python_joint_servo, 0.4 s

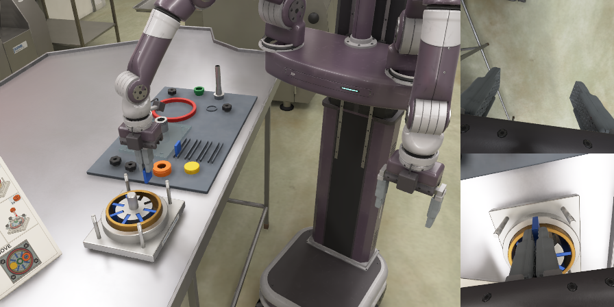R joints 13 51 23 66 0 39 -34, 537 -296 946, -1 0 -100, -36 93 0, 7. L joints 21 26 27 108 0 19 -21, 381 313 990, -1 0 -100, 0 100 0, 94. Torso joints 828. Base. Camera 1155 474 1630, -65 -51 -56, -60 80 -3
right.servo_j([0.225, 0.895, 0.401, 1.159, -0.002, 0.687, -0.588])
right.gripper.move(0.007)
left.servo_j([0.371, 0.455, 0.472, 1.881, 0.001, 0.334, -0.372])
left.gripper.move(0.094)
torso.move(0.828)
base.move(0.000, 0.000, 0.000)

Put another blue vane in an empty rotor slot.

right.servo_j([0.228, 0.872, 0.412, 1.183, 0.001, 0.670, -0.593])
right.gripper.move(0.000)
left.servo_j([0.376, 0.437, 0.478, 1.902, 0.005, 0.321, -0.381])
base.move(0.030, 0.011, 0.001)
